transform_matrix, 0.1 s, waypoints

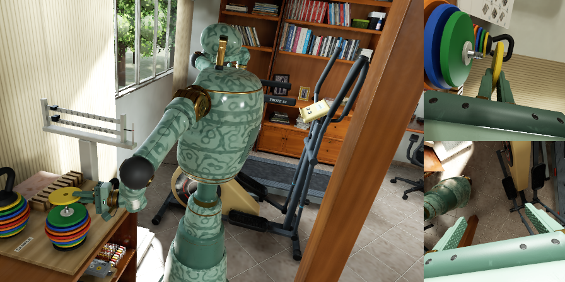R 84 -597 466, 0 0 -100, 0 -100 0, 110. L 337 466 206, 92 39 -4, 6 -4 100, 10. Base. Camera -352 1074 853, 29 -87 -41, -92 -37 12
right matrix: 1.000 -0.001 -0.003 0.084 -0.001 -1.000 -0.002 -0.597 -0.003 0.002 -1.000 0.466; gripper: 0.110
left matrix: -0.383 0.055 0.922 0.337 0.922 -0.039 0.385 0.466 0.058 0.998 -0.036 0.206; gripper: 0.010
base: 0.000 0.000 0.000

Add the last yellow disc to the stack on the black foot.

right matrix: 1.000 -0.001 -0.001 0.085 -0.001 -1.000 -0.002 -0.598 -0.001 0.002 -1.000 0.465
left matrix: -0.417 0.005 0.909 0.317 0.909 -0.020 0.417 0.484 0.020 1.000 0.004 0.196; gripper: 0.000
base: 0.000 0.001 0.000
